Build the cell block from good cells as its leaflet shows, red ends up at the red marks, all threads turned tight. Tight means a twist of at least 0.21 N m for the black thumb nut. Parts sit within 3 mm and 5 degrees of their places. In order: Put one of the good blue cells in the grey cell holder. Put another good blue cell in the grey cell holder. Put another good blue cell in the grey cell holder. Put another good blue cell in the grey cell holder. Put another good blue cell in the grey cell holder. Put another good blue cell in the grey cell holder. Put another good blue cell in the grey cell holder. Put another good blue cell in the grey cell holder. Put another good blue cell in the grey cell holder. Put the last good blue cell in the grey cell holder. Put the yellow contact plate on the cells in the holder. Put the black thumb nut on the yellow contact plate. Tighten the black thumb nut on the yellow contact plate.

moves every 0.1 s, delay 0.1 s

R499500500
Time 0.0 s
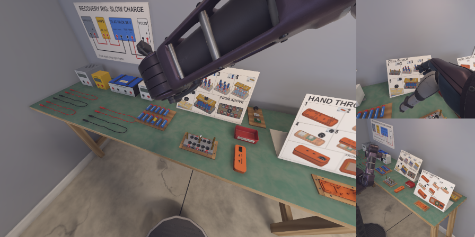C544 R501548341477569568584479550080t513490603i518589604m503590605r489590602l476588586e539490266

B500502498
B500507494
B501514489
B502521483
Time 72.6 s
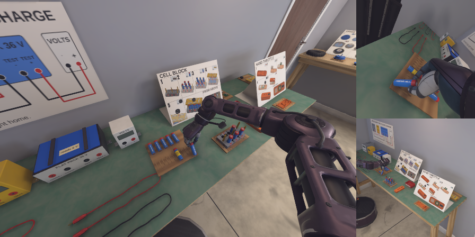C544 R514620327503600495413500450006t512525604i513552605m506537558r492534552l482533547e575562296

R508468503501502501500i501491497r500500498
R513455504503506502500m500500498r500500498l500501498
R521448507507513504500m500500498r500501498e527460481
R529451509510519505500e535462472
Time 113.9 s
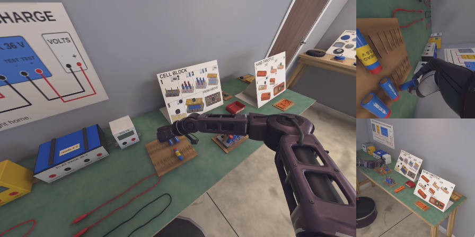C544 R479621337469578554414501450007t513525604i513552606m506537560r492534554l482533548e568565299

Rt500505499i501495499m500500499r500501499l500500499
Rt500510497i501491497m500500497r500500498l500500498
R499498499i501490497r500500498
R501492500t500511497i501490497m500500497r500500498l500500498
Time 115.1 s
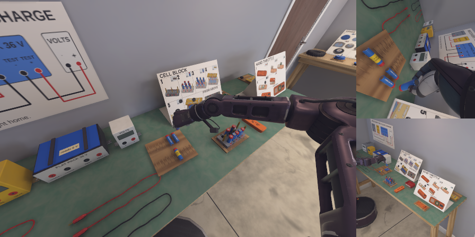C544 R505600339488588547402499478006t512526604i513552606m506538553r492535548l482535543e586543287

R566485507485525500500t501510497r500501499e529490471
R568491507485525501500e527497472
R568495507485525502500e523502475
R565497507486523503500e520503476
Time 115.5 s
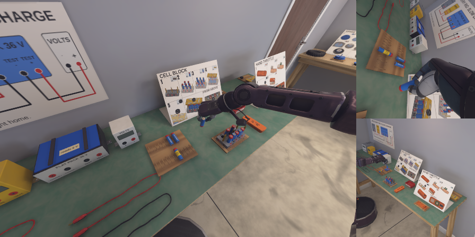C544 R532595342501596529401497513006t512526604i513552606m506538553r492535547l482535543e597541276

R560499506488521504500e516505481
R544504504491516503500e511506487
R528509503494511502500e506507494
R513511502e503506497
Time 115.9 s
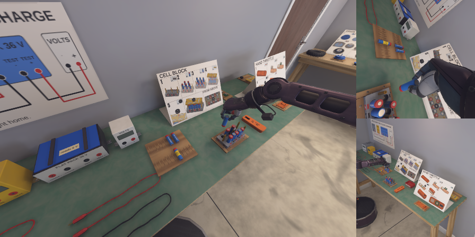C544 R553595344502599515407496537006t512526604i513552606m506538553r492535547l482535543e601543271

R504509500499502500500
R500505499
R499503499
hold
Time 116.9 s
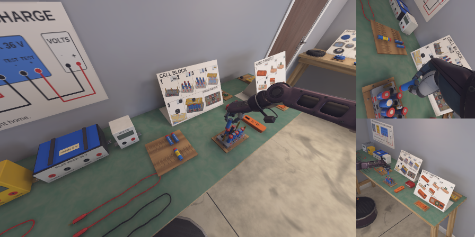C544 R556599344501599512409496542006t512526604i513552606m506538553r492535547l482535543e602545271

hold
hold
R499503500499500501500
R499508500497500502500
R499519500497500502500
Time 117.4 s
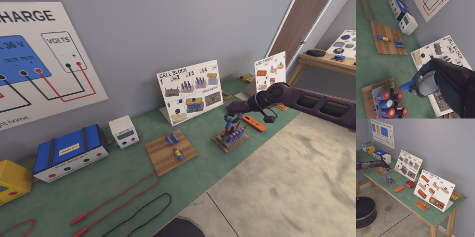C544 R556600344500599510409496542006t512526604i513552606m506538553r492535547l482535543e601546271

R499528500498500502500
R499529500
R499524499
R499515499e499504502
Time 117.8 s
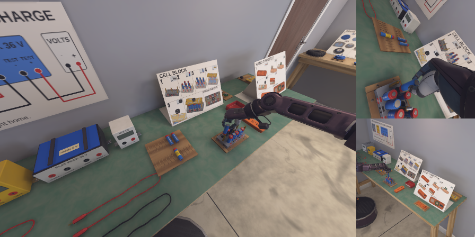C544 R556611344498600508409495542006t512526604i513552606m506538553r492535547l482535543e601552273

R499509499e499502502
R499504499
R498502499
hold
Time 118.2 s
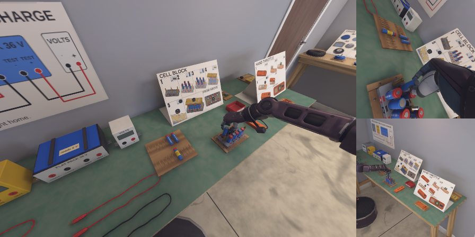C544 R556614344498600508409495542006t512526604i513552606m506538553r492535547l482535543e601553273

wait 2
R499500499
R499501499
R499502499
R499502499
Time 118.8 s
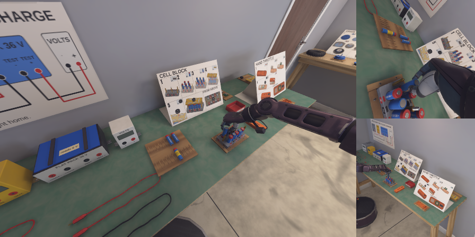C544 R556614344498600508409495542006t512526604i513552606m506538553r492535547l482535543e601553273

R499502499
R499502499
R499503500
R499504500
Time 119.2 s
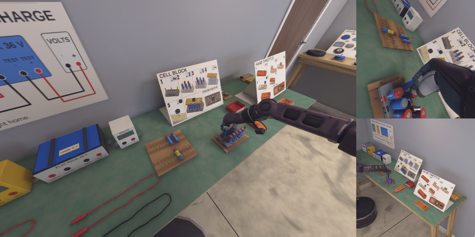C544 R556616344498600508409495542006t512526604i513552606m506538553r492535547l482535543e601554274

R499505499
R499505499
R499505499
R499505499
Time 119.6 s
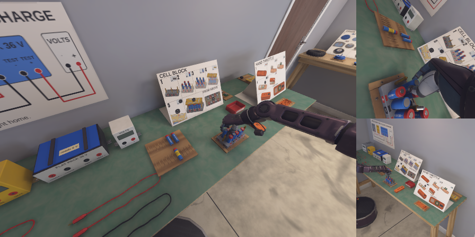C544 R556618344498600508409495542006t512526604i513552606m506538553r492535547l482535543e601555274

R499505499
R499503500
hold
hold
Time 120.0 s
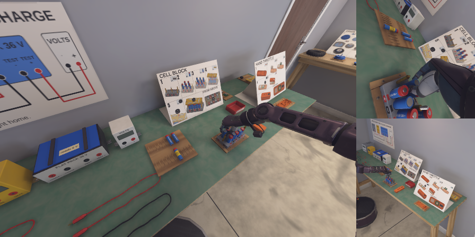C544 R556620344498600508409495542006t512526604i513552606m506538553r492535547l482535543e600556274

Rt501509498r499501500
Rt501504499i501495499
Rt500499500i500501500r500499500
Rt500498500i500503500r501499500
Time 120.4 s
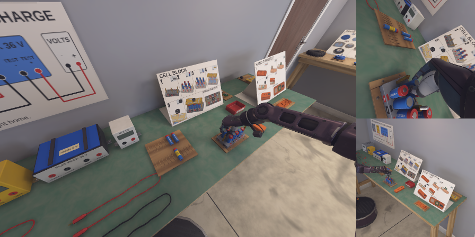C544 R556620344498600508409495542007t512526604i513552606m506538553r491536547l482535543e600556274

Rt500497500i500504500
hold
Rt500499500m500500502r500500501l500500501
Rm500499505r500498503l501498502
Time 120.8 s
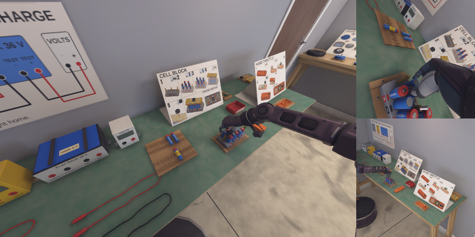C544 R556620344498600508409495542012t512523604i513556606m506538553r492535547l482535543e601556274

Rm500498506r499499505l500499503
R499495499t501500500l501498504
R498487499m499499503r500500502l500499505
R494475498501498499500r500500502
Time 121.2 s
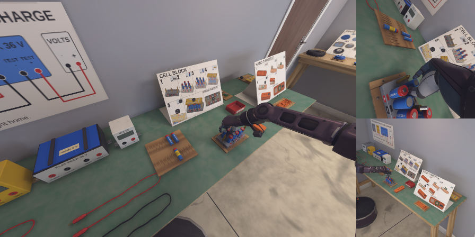C544 R556619344498600508409495542011t512523604i513557606m506536559r491534552l482533547e601555274

R487463497503495498500m500500502e500480498
R470467494506489497500r500500502e496478502
R451482492511481496500r500500502
R438495490514476495500m500501501
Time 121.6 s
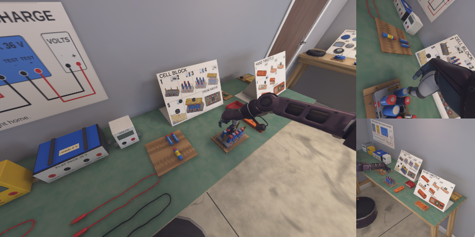C544 R548607343500599514405495532011t513523604i513557606m506536561r492534554l482533550e599548275

R435500489516474496500e483496519
R436500489516474497500
R437501489517474499500
R437501489517474501500
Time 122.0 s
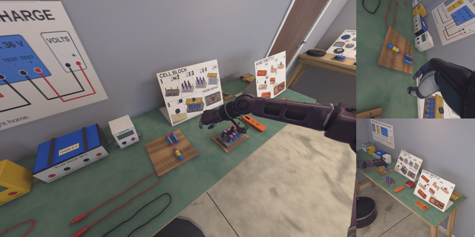C544 R523606340497594535400498496011t513523604i513557606m506536562r492534555l482533550e591547284

R438501489516474502500e475511523
R441505490515476503500e473515523
R445513491514477504500e475523520
R460520493510483504500e481527515
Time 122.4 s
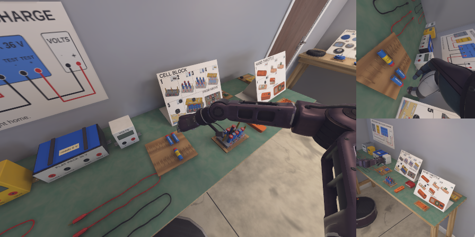C544 R498608336479584550408500461011t513523604i513557606m506537562r492534555l482533550e581554292

R477524496506490503500
R490521497
R497514499
R499508499
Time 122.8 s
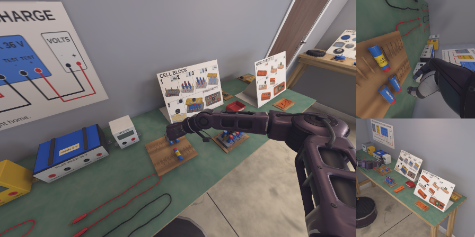C544 R490616335469579553414500450011t513523604i513557606m506537562r492534555l482533550e577561295

R499504499
R499502499
hold
hold
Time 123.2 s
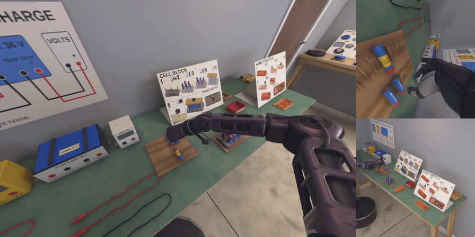C544 R490618335469579553413500450011t513523604i513557606m506537562r492534555l482533550e577562295

R499500499
R499504499
R499510500
R499518500
R498524500500499500500
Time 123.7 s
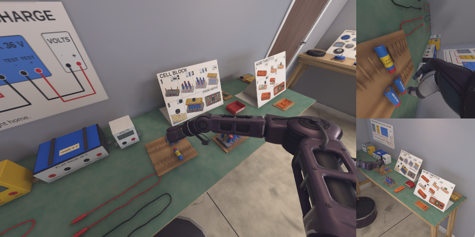C544 R490620335469579553413500450011t513523604i513557606m506537562r492534555l482533550e577564295

R499523500
R499517499e497510500
R499510499
R499506499
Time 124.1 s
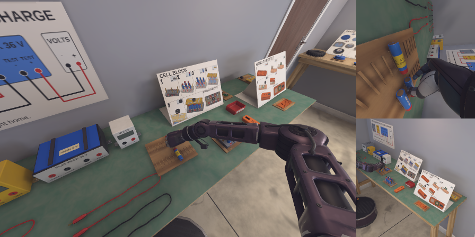C544 R490629335469579553414500449011t513523604i513557606m506537562r492534555l482533550e576570294

R499504500
R499503500
hold
hold
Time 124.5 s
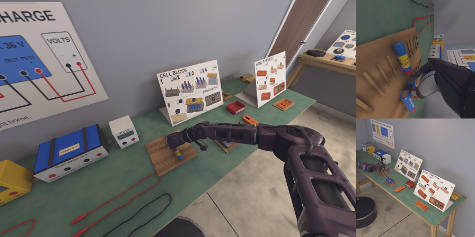C544 R490630335469579553414500449011t513523604i513557606m506537562r492534555l482533550e576571294

Rt500504500i500493499
hold
Rt500504500i500493500
Rt500502499i500497499
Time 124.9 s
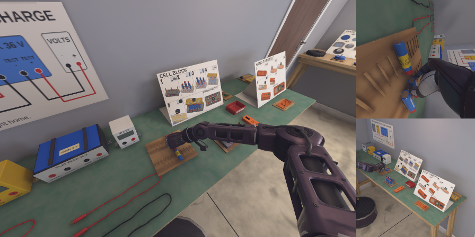C544 R490631335469579553414500449007t513525605i513553606m506537562r492534555l482533550e576571294

R499499499m500500499r500500499l500500499
R499495500m500500498r500500498
R499491502501500500500i500498499
R497487504
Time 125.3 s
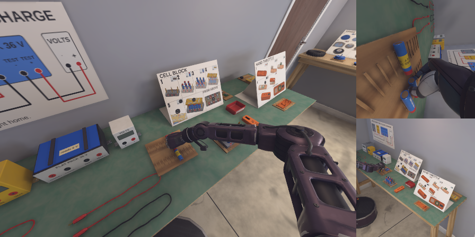C544 R490629335469579553414500449008t512524604i513552605m506537561r492534554l482533549e576570294

R496486505
R494485507
R493486509501500501500
R492487510
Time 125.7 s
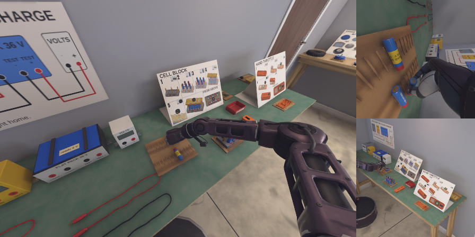C544 R488624338469578554414500449008t512524604i513552605m506537560r492534553l482533549e574568296

R492490510
R494494507
hold
hold
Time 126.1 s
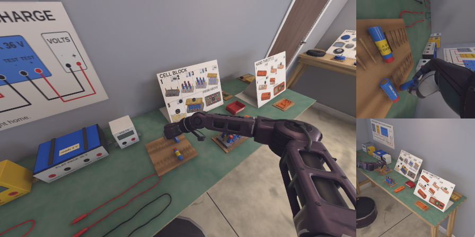C544 R486621341468578554414500449008t512524604i513552605m506537560r492534553l482533549e572568297

hold
hold
hold
R500500499
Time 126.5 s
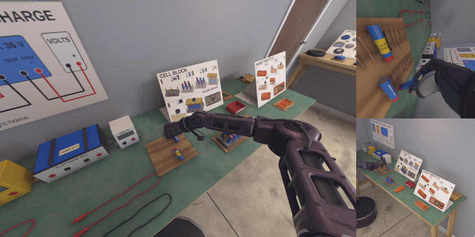C544 R486621342468578554414500449008t512524604i513552605m506537560r492534553l482533549e572568297

hold
hold
hold
Rt501507499i501494499m500500499r500501499l501501499
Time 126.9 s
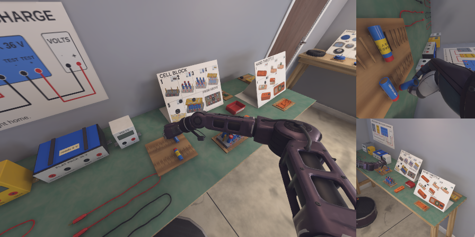C544 R486621341468578554414500449008t512524604i513552605m506537560r492534553l482533549e573568297

R499499499t501510498i501492498m500500497r500500498l501501498
R500493500i501491498r500500498
R503485500t501510497i502490497m500500497r500500498l500500498e505487499
R510473500499502499500m500500497r500500498l500500498
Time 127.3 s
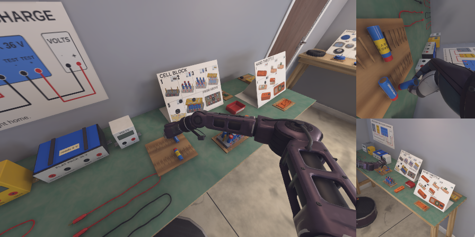C544 R486619342468578554414500449006t513526604i513552606m506537558r492534552l482534547e573568296

R519464501498504498500r500500498
R534463503494509497500
R546467505490514496500i501490497m500500498r500501498l500501498e527472483
R554471506488517496500e527471480
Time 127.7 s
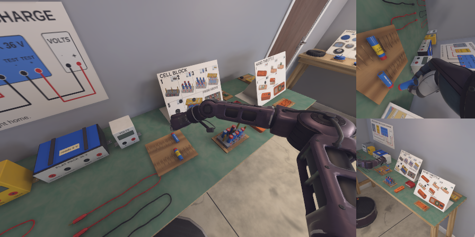C544 R500605343477583551408500460006t513526604i514552606m506537555r492534549l482534545e582556292

R557474506487518496500e525474479
R559478507486518497500m500501499r500501499l500501499
R559482507486518498500
R560488508486519498500
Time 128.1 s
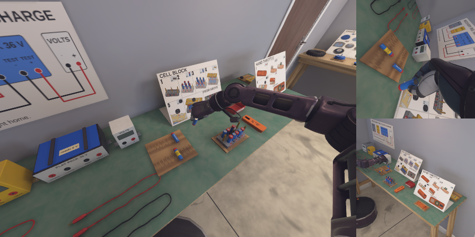C544 R524596346492592539401498484006t513526604i513552606m506538553r492535548l482535543e591548284

R562491508486519499500e515494484
R563494508486518500500e513497485
R561497507487517501500e509498490
R557499507488516501500
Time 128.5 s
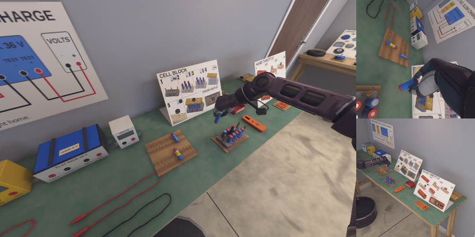C544 R550594348499598521401497510006t513526604i513552606m506538553r492536547l482535543e596547278

R549500506490514501500
R534505504493510501500
R519510502496506500500
R507510501498503500500
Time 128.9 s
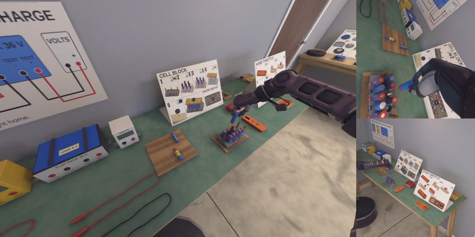C544 R565596350499599511403497525006t513526604i513552606m506538553r492536547l482535543e597549277

R501507500
R499504499
R499503499
hold
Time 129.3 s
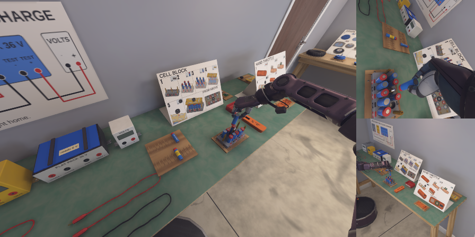C544 R566598350499599510403497526006t513526604i513552606m506538553r492536547l482535543e598550277

hold
R498499499
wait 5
R498498499
hold
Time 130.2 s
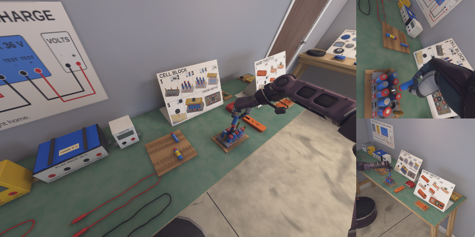C544 R566598350500599510403497526006t513526604i513552606m506538553r492536547l482535543e598550277

hold
hold
R500505500499500501500
R500512500498500502500
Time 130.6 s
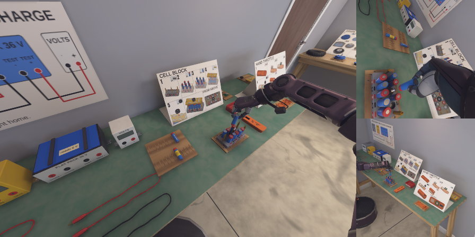C544 R566599350499600510403497526006t513526604i513552606m506538553r492536547l482535543e597551278

R499522501498499502500
R499529500e497512505
R499528500499500501500
R500522499
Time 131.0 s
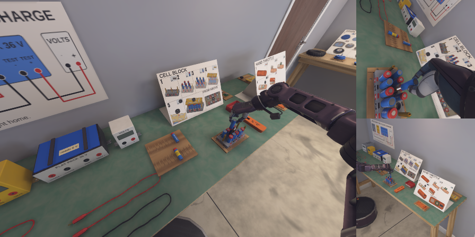C544 R566608350497600508403495525006t513526604i513552606m506538553r492536547l482535543e596554279

R499514499
R499508499
R498504499
R499502499
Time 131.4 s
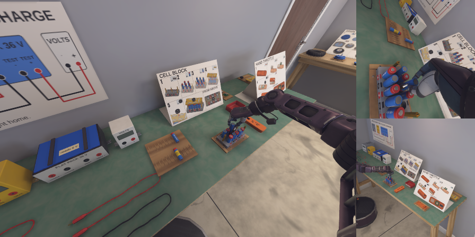C544 R566614350496600507403495525006t513526604i513552606m506538553r492536547l482535543e596558280

R499501499
hold
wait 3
R499499500
R499500500
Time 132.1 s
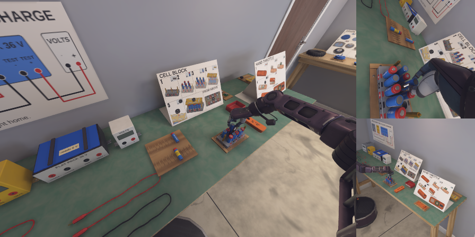C544 R566614351496600507403495525006t513526604i513552606m506538553r492536547l482535543e596558280

R499502500
R499502499
R499502499
R499503499
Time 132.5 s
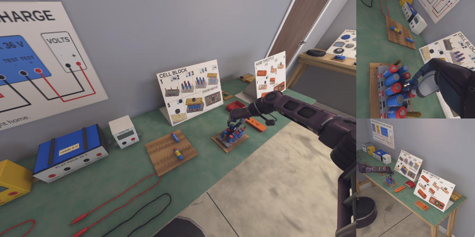C544 R566615351496600507403495525006t513526604i513552606m506538553r492536547l482535543e596559280

R499504499
R499505499
R499505499
R499505499
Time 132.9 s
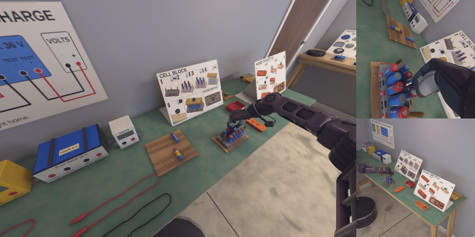C544 R566617351496600507403495525006t513526604i513552606m506538553r492536547l482535543e595560280

R499505499
R499505499
hold
hold
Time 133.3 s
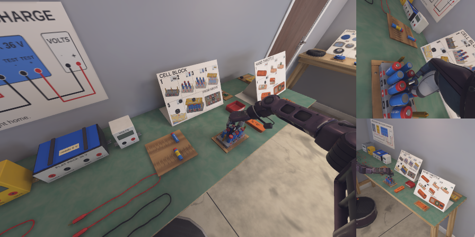C544 R566619351496600507403495525006t513526604i513552606m506538553r492536547l482535543e595561280

hold
Rt500506499i501493498
Rt500501500i500498500
Rt500499500i500502500
Rt500497500i500503500
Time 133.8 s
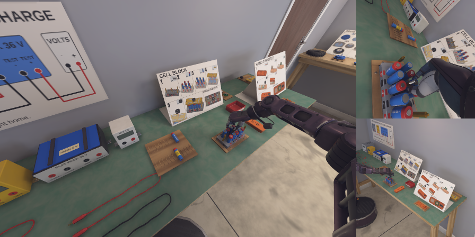C544 R566619351496600507403495525008t513525604i513553606m506538553r492536547l482535543e595561280

hold
hold
Rt500501500i500502500m500500501r500500501l500500501
Rt500501500m500499502
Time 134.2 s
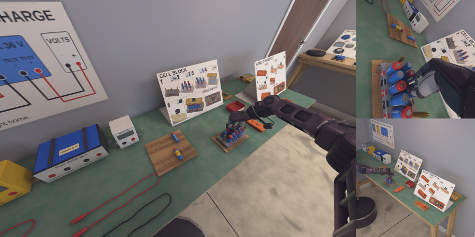C544 R566619351496600507403495525011t513522604i513555606m506538553r492536547l482535543e595561280

R498498500m500499505r500500501l500498502
R498491500m500499506r500498505l501498504
R497481499501499499500t500499500i500499500m499500505
R491468497502497499500m499500502r499500503l500500503
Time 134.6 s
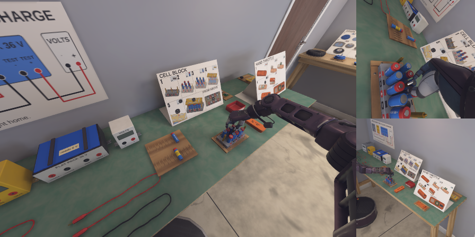C544 R566616351497600507403495525011t513523604i513557606m506536559r492534552l482533547e596560280

R479464495505494498500t500498500i499500500m500500502r500500503l500500501e504478495
R457475491510488497500t500499500m500500502r500500502l500500501e502481498
R440490488514482497500l500500501e499491501
R432499486516479498500m500500502r500500501l500500501e496498504
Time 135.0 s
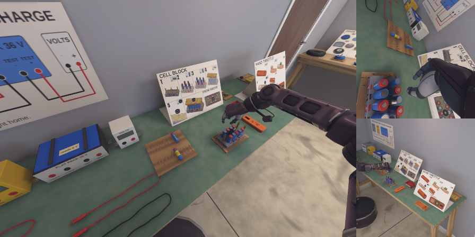C544 R554607349498599517401496513012t513522604i512557606m505536561r492534554l482533548e597554279

R432501487517478499500m500500501l500500501e491501510
R431501486517478500500e488503513
R432501487517478501500l500499501e485504515
R433502487517478503500e481506518
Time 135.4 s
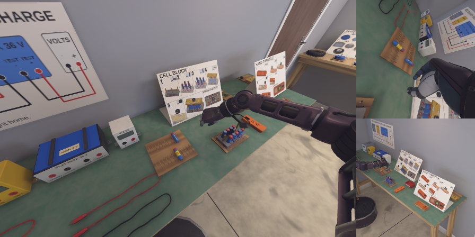C544 R524607344490591540402499478012t513522604i512557606m505536562r492534555l482533550e592554284

R435504487516479504500
R442511488514481505500
R452519491512484504500
R471523495507490503500
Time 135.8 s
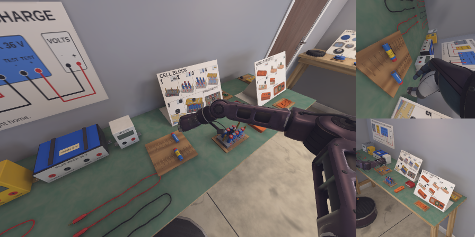C544 R501611340473581552412501453012t513522604i512557606m505536562r492534555l482532550e583560291

R486522497503496502500
R496516498501499501500
R499510499
R499505499e500500500
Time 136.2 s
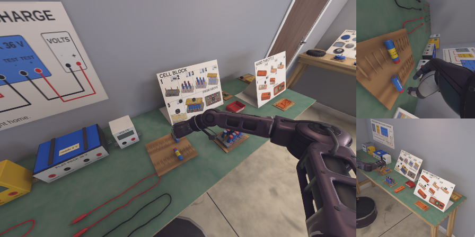C544 R497617339469579553414500450012t513522604i512557606m505536562r492534555l482532550e581566292

R499503499
hold
hold
R499504499
R499510499
